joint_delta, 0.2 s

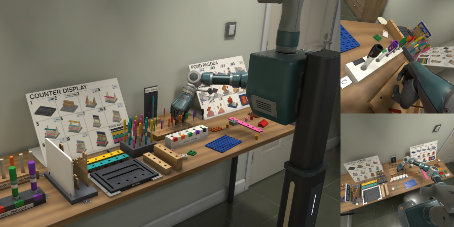R joints 60 25 -69 66 97 -70 -79, 580 -11 51, 10 3 -99, -30 95 0, 4, tips 17 33 107, 18 61 108, 6 44 74, -10 40 66, -21 39 60. Torso joints 710. Base. Camera -709 1152 785, 71 -60 -37, -64 -77 4

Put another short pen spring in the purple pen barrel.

R498500500501498504500500t500500500i500500500m500500500r500500500l500500500 B500500500
